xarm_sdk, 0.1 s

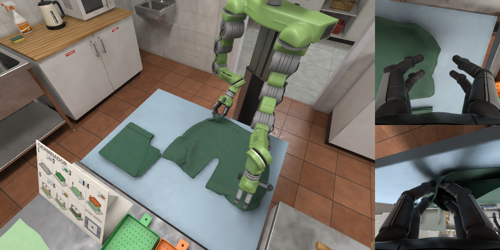R 299 46 852, 65 18 -74, -27 96 0, 0, tips 18 -8 148, 18 6 148, -18 6 148, -18 -9 148. L 518 543 909, 18 20 -96, 84 47 26, 56, tips 18 37 146, 18 -35 146, -18 -35 146, -18 35 146. Base. Camera 881 665 1764, -32 -55 -77, -87 50 1
right.set_servo_cartesian([299.0, 46.3, 851.5, -179.8, 42.0, -164.2])
right.set_gripper_position(0)
right.move_thumb(17.8, -8.4, 147.8)
right.move_index(18.4, 5.9, 147.9)
right.move_middle(-18.4, 5.5, 147.8)
right.move_ring(-18.4, -9.2, 147.6)
left.set_servo_cartesian([517.7, 543.2, 909.4, 164.8, -4.8, 120.6])
left.set_gripper_position(378)
left.move_thumb(18.4, 37.0, 146.3)
left.move_index(18.4, -35.1, 146.1)
left.move_middle(-18.4, -35.2, 146.1)
left.move_ring(-18.4, 35.2, 146.3)
base.move(0.0, 0.0, 0.0)

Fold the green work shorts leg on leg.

right.set_servo_cartesian([298.9, 45.9, 851.5, -179.8, 42.0, -164.2])
right.move_thumb(18.4, 24.9, 126.0)
right.move_index(18.4, -38.2, 113.6)
right.move_middle(-18.4, -38.5, 113.5)
right.move_ring(-18.4, 34.6, 115.2)
left.set_servo_cartesian([524.3, 547.6, 898.4, 172.0, -2.6, 119.8])
left.set_gripper_position(420)
left.move_thumb(18.4, 39.3, 146.4)
left.move_index(18.4, -38.9, 146.3)
left.move_middle(-18.4, -39.3, 146.2)
left.move_ring(-18.4, 39.1, 146.4)
